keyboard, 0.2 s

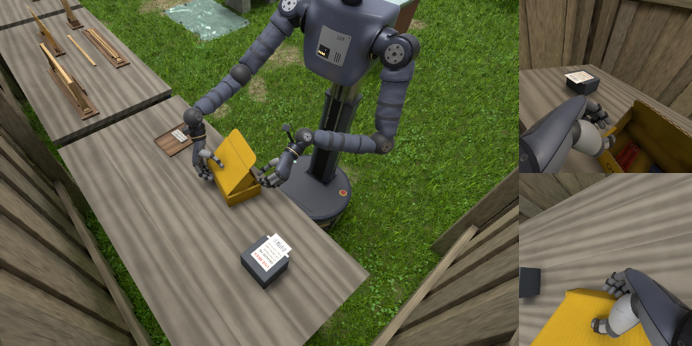R -160 917 713, 75 49 -44, -64 69 -34, 55, tips 16 11 125, 21 82 125, 4 82 125, -13 82 121, -27 84 109. L 16 896 675, -82 56 -6, -5 4 100, 18, tips 15 -30 124, 21 -63 125, 4 -63 125, -12 -64 121, -27 -66 109. Base. Camera 1005, 1 79 61, 100 -1 0

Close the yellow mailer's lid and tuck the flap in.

R> x2 L> d20 r19 w13 k10 e7 l6 x1
